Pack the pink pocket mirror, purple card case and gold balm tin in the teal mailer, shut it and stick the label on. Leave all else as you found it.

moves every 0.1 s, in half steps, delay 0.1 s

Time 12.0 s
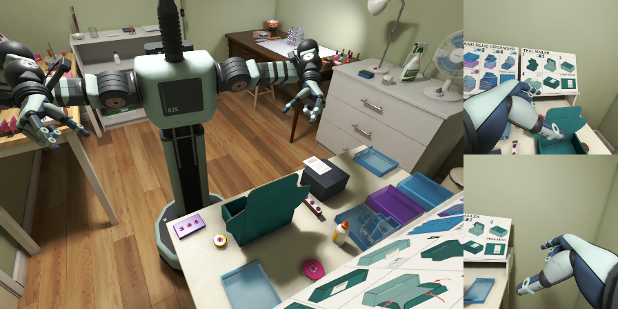C540 R426573341572565476500466406054t513494604i513584605m505536562r492534556e337578405 L546587390436554445441513580053t513506604i513416605m505463563r492466556e574595496

R548584525499492536500t500502500i500499500m500501500r500500499 L522550448494526472500t500496501i500504501r500500499
R548586525499492536500t500505501i500495501m500500499 L522550448494526470500t500501500i500498500r500501500
R549584523499490536500t500495499i500505499m500500501r500500501 L521548450492524469500r500501500
R549586523499490536500t500499500i500499500 L521548450492524469500t500502499r500500501e508456456
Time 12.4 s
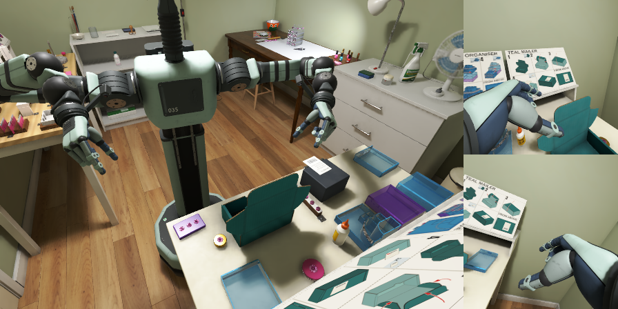C540 R437591346554582480515467407045t513500606i513578606m505537562r492534554e343570399 L551598379439564454461526588048t513502605i513420606m505463562r492466555e575590491

R547586522499490536500t500507500i500493500m500500499r500500499 L517546455494524472500e506454451
R547584522499490536500t500516501i500484501m500500497r500500497 L513540460494526472500r500499500
R547586522499492536500 L511536466494524472500
R549584523499492536500t500491498i500511498m500500502r500500502e631460439 L509530471494524472500
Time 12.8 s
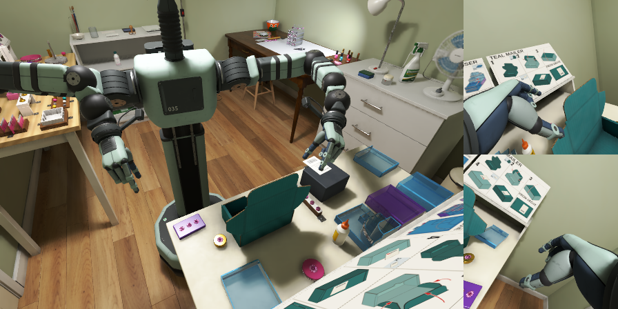C540 R447610350532593482530472409036t513506606i513571607m505537561r492534554e358557387 L555608369445574461484536592051t513504604i513418606m505463562r492466556e577581481

R549586523499490536500t500486498 L506530472494526470500
R550584521499490536500i500514498 L506530472494526470500
R550586521498490538500 L504528474494526470500
R549588523499490536500e668500487 L504528474494524472500
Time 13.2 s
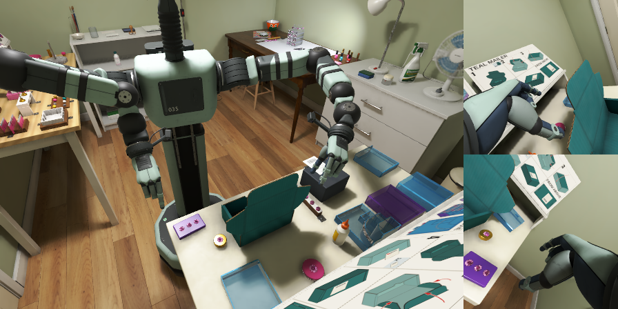C540 R457628354508598483542481411047t513499605i513580605m505537562r492534556e387551376 L557615363455583467509541591051t513504604i513418606m505463562r492466556e576576471

R547586522497492535500 L504528474494524472500
R547582522497492535500e654526512 L503528475494524472500
R542576520499492532500e633530521 L503528475494526470500
R533562515499492525500 L504530474496526471500
